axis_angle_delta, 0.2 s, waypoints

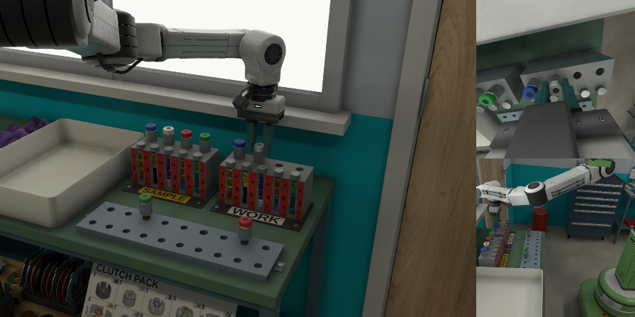R 901 -74 939, 0 0 -100, -1 -100 0, 27. Base. Camera -131 -412 1434, 84 32 -44, 36 -93 2

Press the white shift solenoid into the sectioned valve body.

position: -0.1 0.0 -1.3; rotation: 0.68 -0.69 -0.25 0.2; gripper: 1.6
base: 0.0 0.0 0.0
